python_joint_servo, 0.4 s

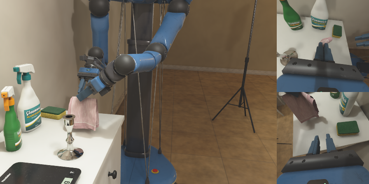R joints -10 -15 137 -11 -75 -167, 472 -187 906, 74 -6 -67, -8 -100 0, 24. L joints -16 53 45 50 -89 101, 663 -131 955, -11 -77 -63, -99 14 0, 6. Torso joints 614. Camera 1662 211 1317, -94 -12 -31, -13 99 4
right.servo_j([-0.182, -0.265, 2.395, -0.198, -1.308, -2.915])
right.gripper.move(0.024)
left.servo_j([-0.282, 0.929, 0.779, 0.873, -1.549, 1.766])
left.gripper.move(0.006)
torso.move(0.614)

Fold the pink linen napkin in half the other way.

right.servo_j([-0.183, -0.265, 2.396, -0.199, -1.309, -2.914])
left.servo_j([-0.287, 0.839, 0.931, 0.872, -1.585, 1.817])
left.gripper.move(0.005)
